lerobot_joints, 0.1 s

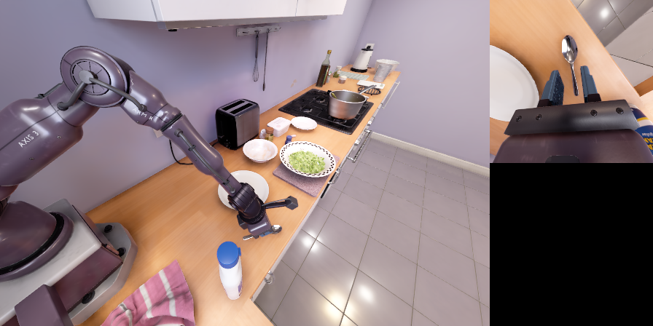R joints 26 57 -25 95 -112 -21 -59, 361 -347 960, 27 -23 -93, -64 -77 0, 32. Camera 138 -433 1432, 60 42 -68, 57 -82 0
{"j1.pos": 25.9, "j2.pos": 56.7, "j3.pos": -24.9, "j4.pos": 95.5, "j5.pos": -112.1, "j6.pos": -20.9, "j7.pos": -59.2, "grip.pos": 34}

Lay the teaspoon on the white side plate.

{"j1.pos": 26.2, "j2.pos": 57.2, "j3.pos": -24.4, "j4.pos": 95.2, "j5.pos": -111.7, "j6.pos": -20.3, "j7.pos": -59.6, "grip.pos": 34}
